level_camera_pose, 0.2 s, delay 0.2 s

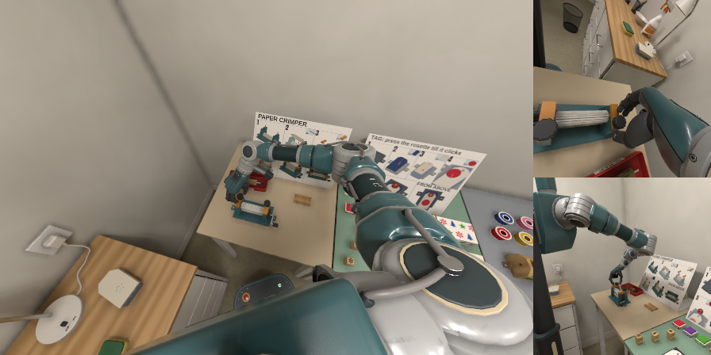R -113 674 338, 1 100 1, -74 1 -67, 34, tips 15 23 125, 23 72 126, 6 71 126, -10 40 66, -21 39 60. Base. Head -17 57. Camera 779, 0 84 54, 100 0 0
R472668334501600501426501433034t500500500i500500500m500500500r500500500l500500500 B500500500 E500500

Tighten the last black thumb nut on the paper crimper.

R472668335500600500507500400025t500504500i500494500m500495500
